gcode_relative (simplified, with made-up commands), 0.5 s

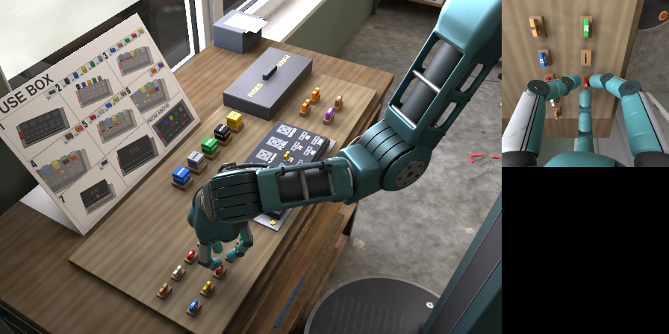R 409 220 61, 0 -1 -100, -77 64 0, 15, tips 0 -16 152, 14 8 152, -14 8 152. Base. Camera 192 638 756, 25 -66 -71, -94 -35 -1

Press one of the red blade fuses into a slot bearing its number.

G91 G1 X0.7 Y11.5 Z-18.0 A0.0 B0.0 C0.0 S15.1
